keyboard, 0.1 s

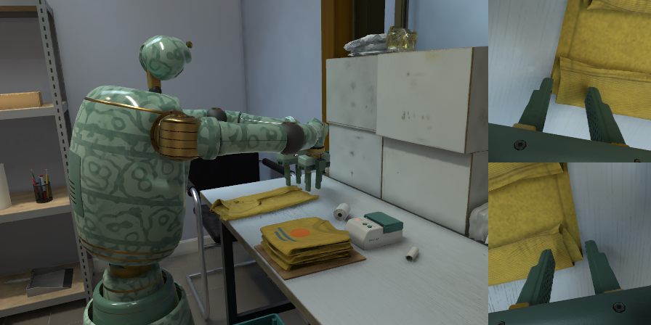R 227 434 1364, -4 100 8, 87 0 49, 35. L 167 440 1460, 2 100 -7, -88 -2 -48, 37. Base. Camera 1228, -1 24 97, 100 6 0

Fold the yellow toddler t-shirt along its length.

-
